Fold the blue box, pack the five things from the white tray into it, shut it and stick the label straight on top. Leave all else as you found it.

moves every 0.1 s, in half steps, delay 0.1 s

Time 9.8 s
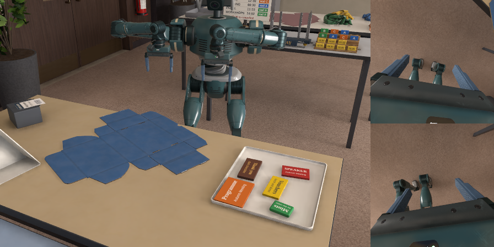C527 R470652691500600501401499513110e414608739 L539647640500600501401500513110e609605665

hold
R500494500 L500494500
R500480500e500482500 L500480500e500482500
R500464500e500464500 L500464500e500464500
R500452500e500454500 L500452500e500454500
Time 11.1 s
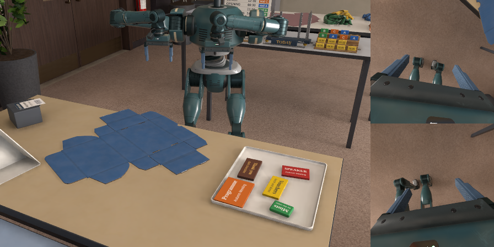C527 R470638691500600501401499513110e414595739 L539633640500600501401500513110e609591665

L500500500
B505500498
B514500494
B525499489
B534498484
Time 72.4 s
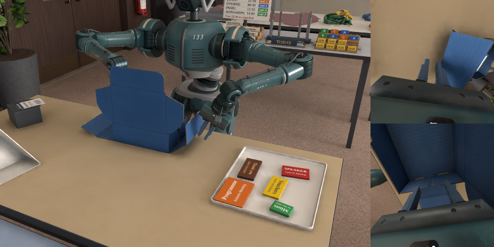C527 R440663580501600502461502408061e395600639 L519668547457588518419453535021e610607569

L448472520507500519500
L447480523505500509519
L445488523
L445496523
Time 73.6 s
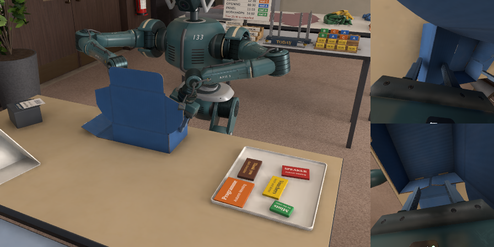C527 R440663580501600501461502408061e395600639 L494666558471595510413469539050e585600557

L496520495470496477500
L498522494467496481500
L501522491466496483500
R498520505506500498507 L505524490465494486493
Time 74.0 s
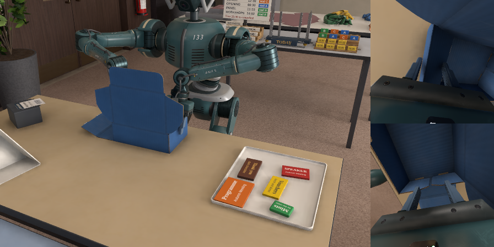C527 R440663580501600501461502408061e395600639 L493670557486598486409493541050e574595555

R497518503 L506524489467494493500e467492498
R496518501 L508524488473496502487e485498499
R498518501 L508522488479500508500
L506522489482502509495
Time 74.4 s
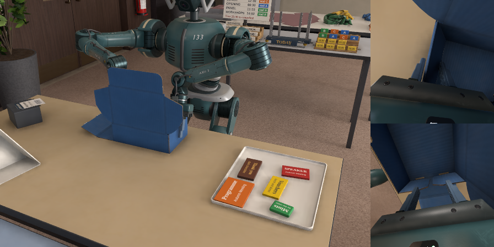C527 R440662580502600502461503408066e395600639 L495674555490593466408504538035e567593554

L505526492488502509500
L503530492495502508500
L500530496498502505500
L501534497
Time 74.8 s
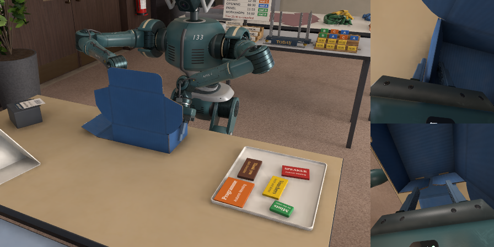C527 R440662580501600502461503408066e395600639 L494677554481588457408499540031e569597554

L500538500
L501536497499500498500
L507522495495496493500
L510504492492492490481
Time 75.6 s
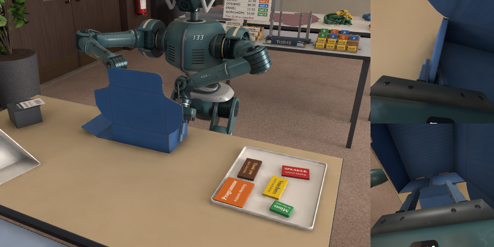C527 R440662580501600503461503408067e395600638 L497677553489589455407506536014e566597554

L500518496497500499500e491504499
L499526498e489512498
L499532498
R498518501502500499493 L499534498
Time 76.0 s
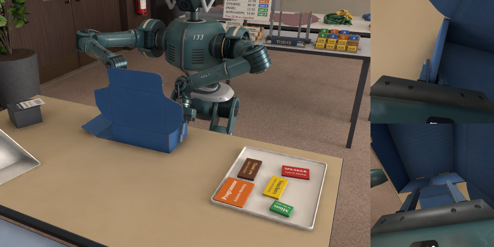C527 R440662580501600503461503408067e395600638 L497678553489588455407506536014e566596554

R498520501 L500536496497500499508
R498522501 L500538496496500500510
L500538494495500498505
L500540494
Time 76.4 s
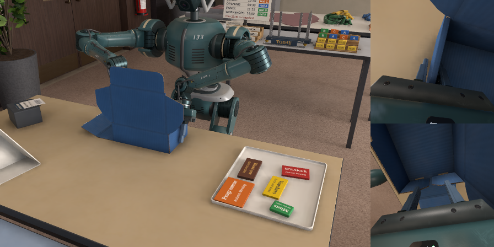C527 R440663580501600501461501408061e395600639 L497679553488589456407506536023e566597554

L500540494
hold
L496528495493500503500
L492518497494502507500
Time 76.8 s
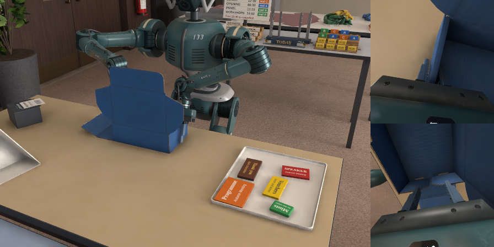C527 R440663580501600501461501408061e395600639 L497679554489590457407506537018e566597554

L492516497
L494516496
hold
hold
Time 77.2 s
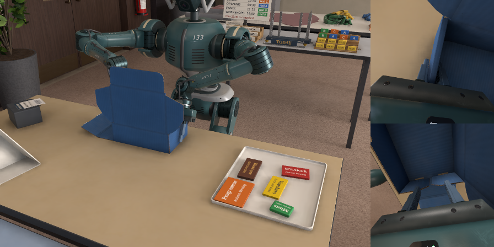C527 R440663580501600501461501408061e395600639 L496678554485589457408503538018e568597554

R493500505
R488482509506506500460e497484508
R470480516504526499460e489482521
R450490521500548500460
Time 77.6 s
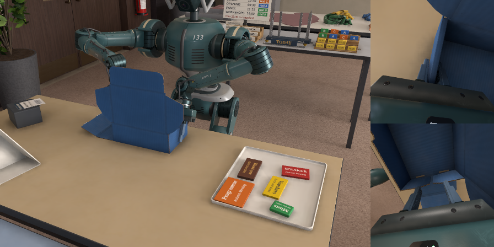C527 R439661581501600503460503409055e394599640 L496678554485589457408503538018e568597554

R440500527500558500460
R441500529501560502463
R440500527501560502500
R442502527501560502500
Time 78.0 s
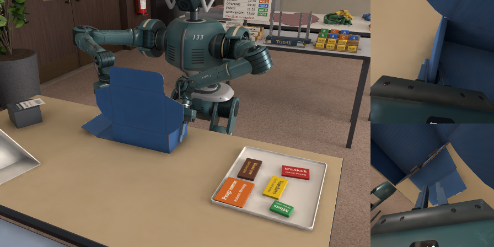C527 R426659588502600502424503435015e389598650 L496678553485589457408503538018e568597554

R440504527499562503500e481500552
R440506527499560503500e485496551
R441514525498560501500
R442522522500560500500
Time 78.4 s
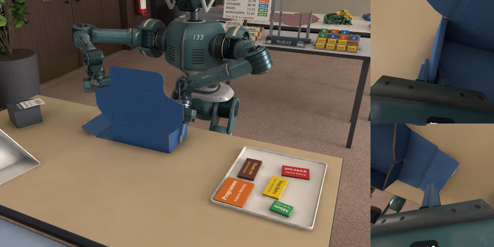C527 R414660594501600501403501475000e385598661 L496678553485589457408503538018e568597554

R445530519501560502500
R449538518501560502500
R450544515499560503500
R456542513499556503500
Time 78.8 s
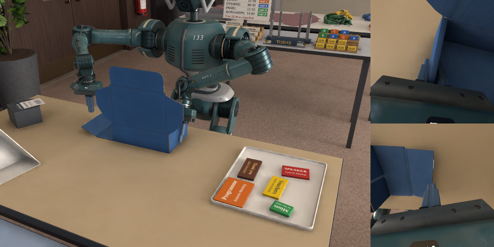C527 R402666598501600500402501520000e383601669 L496678553485589456408503538018e568597554

R471528509501534502500
R490510502500512500500
hold
hold
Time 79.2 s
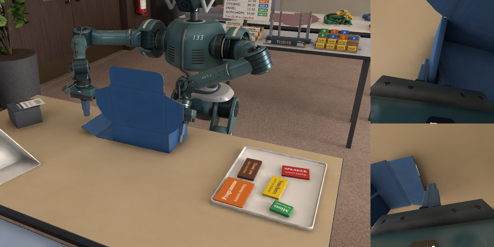C527 R398671600500600500409500541000e383603672 L496678553485589457408503538018e568597554

hold
hold
R499502496
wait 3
R504538494e501506487
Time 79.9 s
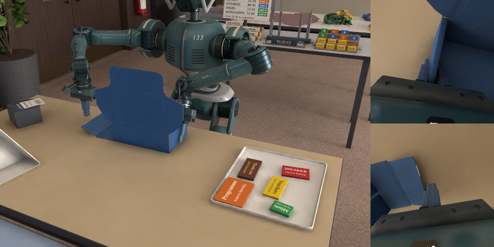C527 R398671600500600500408500540000e383603672 L496678553485589456408503538018e568597554

R506568489500498500500e503514475
R513556489
R517518489499500498500
R522486490493500488500
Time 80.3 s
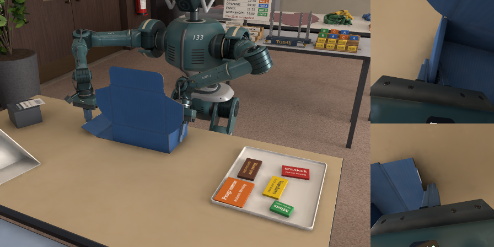C527 R400680598500600500408500539000e383605668 L496678553485589457408503538018e568597554

R524472489489500476500
R531470486489500470500
R538476483488500468500
R552484478488500468500
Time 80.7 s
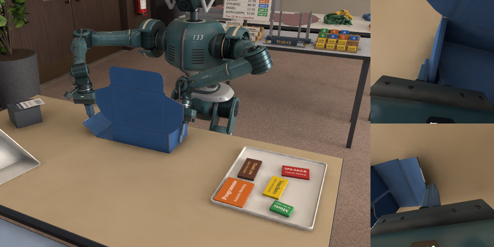C527 R405674596516598492410518539000e383606671 L496678553485589456408503538018e568597554

R559488475488498468510
R555478477488498468509
R548472479488500468521
R555462477488498468500
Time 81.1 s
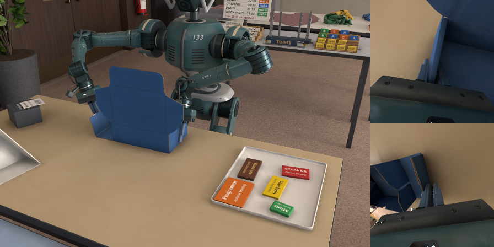C527 R415669591537591483416541536009e382607673 L496678553485589457408503538018e568597554

R555464477489498472523e500498494
R557474476493500481500
R555484477496500491520
R555494477
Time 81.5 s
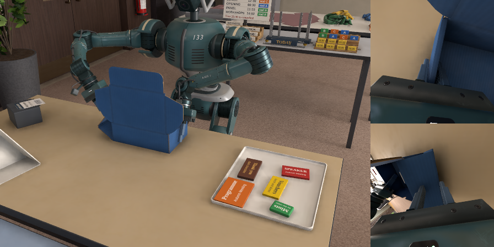C527 R427662586551583477424556533040e383607672 L496678553485589456408503538018e568597554

R555500477
R550502479501500504500
R542502482503500507500
R524500489
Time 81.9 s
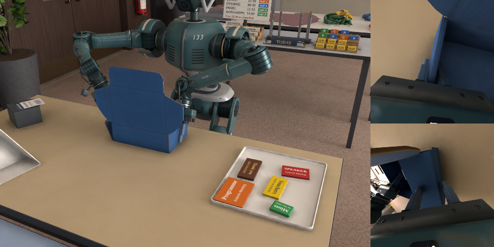C527 R438661582551583477424556533050e384607665 L496678553485589457408503538018e568597554

hold
hold
hold
R512508491507500512500
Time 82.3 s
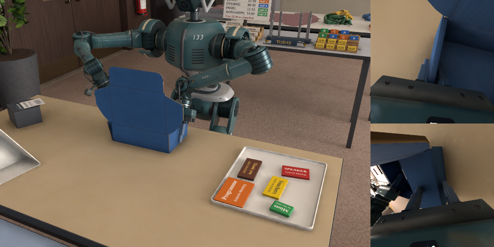C527 R440661581550584478423554533050e384607662 L496678553485589457408503538018e568597554

R523514487512500525500e519472443
R521518488511500534500
R507520491509502535500
R502520493504502539500
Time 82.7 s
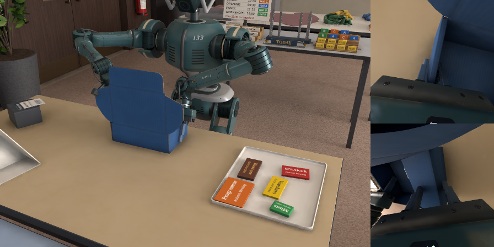C527 R443663579533593484414537536050e387602653 L496678553485589457408503538018e568597554

R499520492501502540500
R497520493494502539500
R495522491491504538500
R491524493488506537500
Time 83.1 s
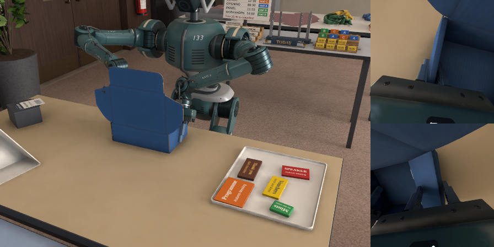C527 R443667578506598482408512538050e392597644 L496678553485589456408503538018e568597554

R488524496486506535493
R484524498481504529500
R481524496477502519488e502500495
R486522497478500509500
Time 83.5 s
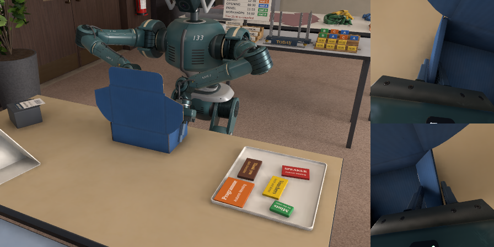C527 R441672578482594471409495541039e396595638 L496678553485589456408503538018e568597554

R488522496480498503495
R489528498485498501500
R492530497491498499500
R497528497495498498500
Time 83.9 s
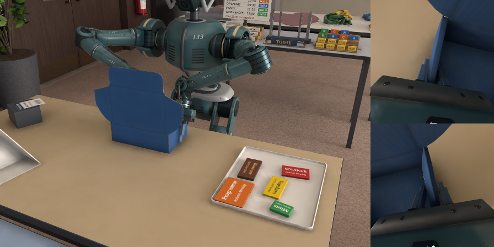C527 R440676577481589458408499540031e394597640 L496678553485589457408504538018e567597554

R499528498
R500532500
R500532500501500502500
R496518500503504507500
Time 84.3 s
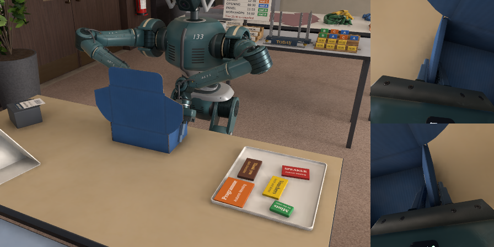C527 R440677577482588457408500539030e394599640 L496678553485589456408504538018e567597554

R488502502503508514481
R486496503501506513500
R488498502498504507500
R492502501
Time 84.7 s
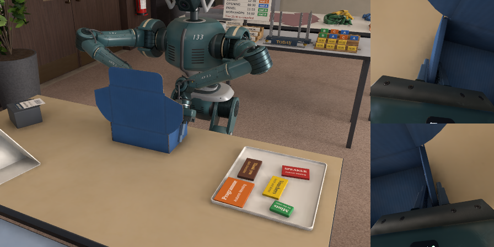C527 R438676578474588461410493543018e396598638 L496678554486589457408504538018e567597554

R499508498499500503500
R499516498
R499522498501500502496e508504488
R499528498501502502505
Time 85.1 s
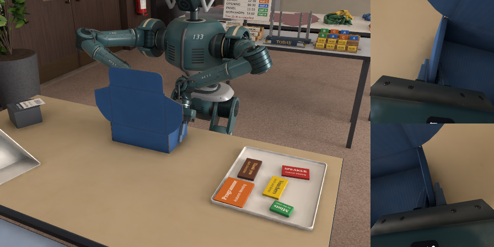C527 R437676578474588460410493543015e395598638 L496678553485589456408504538018e567597554

R499534498
R497536499
R497536499501500504510
R497536499500500504503
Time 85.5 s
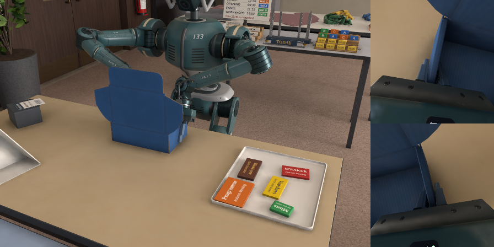C527 R438677578475588461410494543015e395598638 L496678553485589456408504538018e567597554

R497534497
R497536497
R497538497 L499518496496498501508
L498510494500500504500
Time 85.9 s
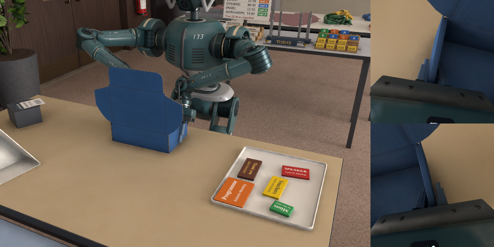C527 R438678578475589461410493543018e395598638 L496678553485589456408504538018e567597554

L500494494502504506500
L501462497513504499500
R496532495495500504508 L503428503525502493500
R502512493492496497500 L504410509532500488500e517442515
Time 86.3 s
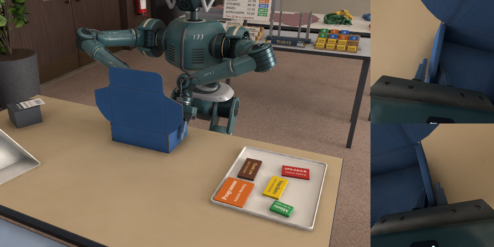C527 R438678578476589462410493542019e395598638 L496673554484592463408500540026e571595554

R506488493492494490500 L512410508533500485540
R504452499504496488500 L550428496524502489540
R505420507519498488500 L595448479517502494540
R509406512530500489500e506442510 L620476460511502496540
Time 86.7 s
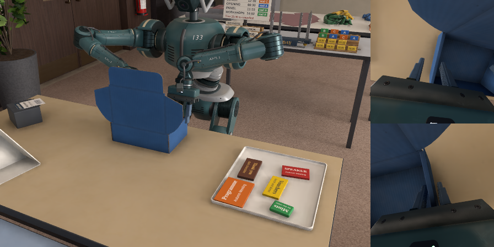C527 R439671578484592464408500540026e393596642 L504656554492598482408500540045e578586558

R502410516534500487500e508448510 L620498443510502494540
R468426527525500488500 L608512429510502494539
R429448538516500492500 L591518414510502494500e549524522
R400474534511500496500 L544528397509502495500e493514492
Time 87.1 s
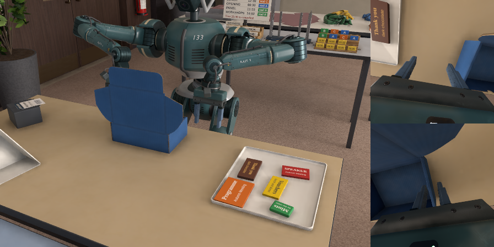C527 R437655582492598482408500540026e393587647 L525655543495599490409499542076e601590565

R384492521511500496500 L500540382509502495500e442506467
R379502514511500496500 L476546376510502494500
R384502515511500496500 L472542382509502495500
R384498515511500496500 L481528424
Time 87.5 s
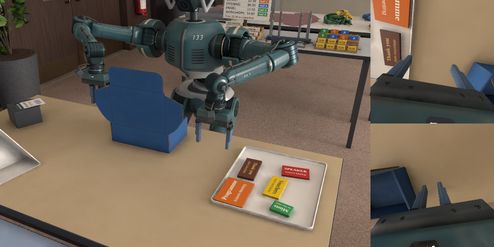C527 R410652588496599490408500540026e387589662 L528663516499600499410499543097e592593560

R384498515511500496500e493508522 L491512471
R380498516510500498500e496504512
R387498513510500498500e499504503
R426500509 L498502501500500500500
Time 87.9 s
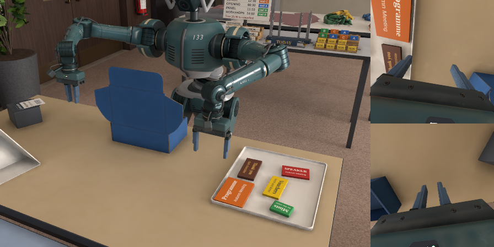C527 R385651591499600498408500540026e385592667 L526665510499600500410499544097e583596557

R471500503 L500502500
R497500499
hold
R502502499500500500500
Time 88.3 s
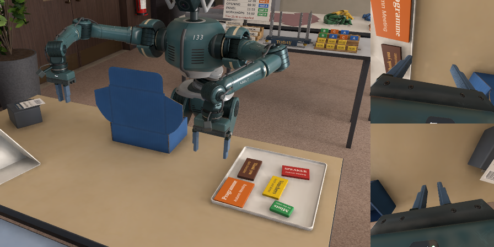C527 R379651592500600500408500540026e385592667 L526665510499600500410499544097e583596557

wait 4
L503500501 B500501500
B504506500
B510514500
B516521500
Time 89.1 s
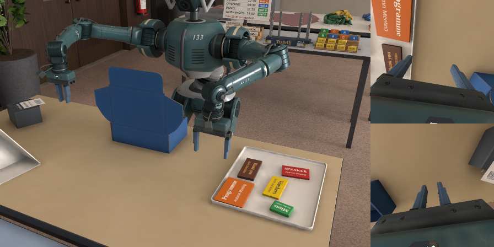C527 R379651592500600499408500540026e385592666 L527665510499600500410500544097e584596556

B520527500
L499502498 B523531500
B525533500
B526533500
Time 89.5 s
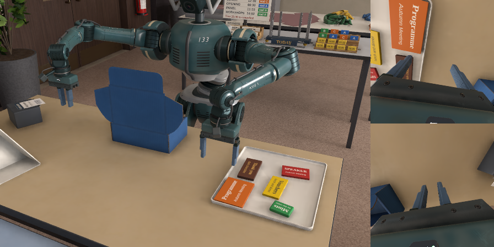C527 R384651582500600499408500540026e391592654 L532665499499600500410500544097e590596544

B524532500
B522528500
B518523501
B513517501
